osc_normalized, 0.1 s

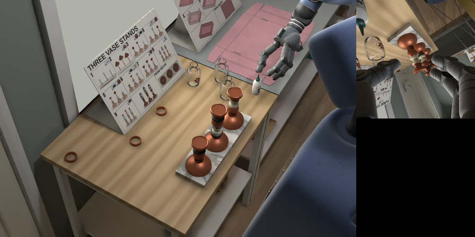R 604 -475 185, -10 81 -58, -88 19 43, 60, tips 0 -42 177, 15 40 178, -15 41 178. Base. Camera -178 660 1399, 50 -45 -74, -66 -75 1

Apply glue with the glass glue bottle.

[0.077, -0.110, -0.100, 0.033, -0.145, 0.017, 0.20, 0.000, 0.000, 0.000, 0.000, 0.000, 0.000, 0.000, 0.000, 0.000, 0.000, 0.000, 0.000]
